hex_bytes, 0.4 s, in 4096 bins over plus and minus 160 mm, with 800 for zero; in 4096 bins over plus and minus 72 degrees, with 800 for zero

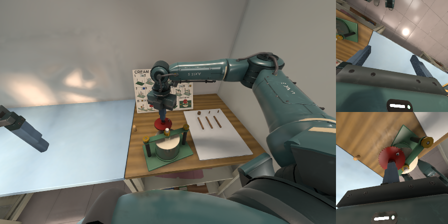R -24 355 373, 0 100 0, 91 0 -41, 0. L -323 209 108, 0 100 0, -91 0 -42, 110. Base. Camera 1409, 0 66 75, 100 0 0

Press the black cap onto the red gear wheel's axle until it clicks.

7FD8067B8800800800FEF800800800800800800000800800800
